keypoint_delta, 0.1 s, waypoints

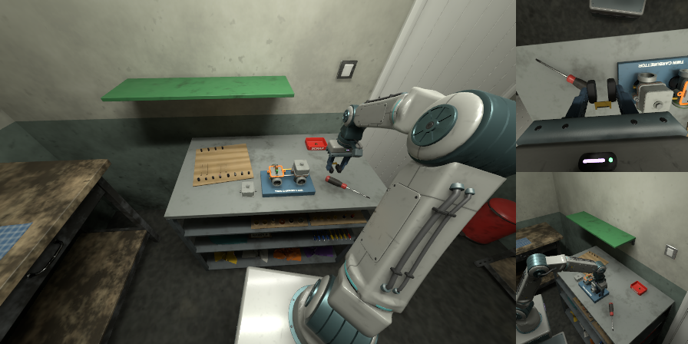R 319 497 510, -1 100 0, -100 -1 -5, 47. Camera 672, 0 72 69, 100 0 0

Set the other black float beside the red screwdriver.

R523634495496501501505501501
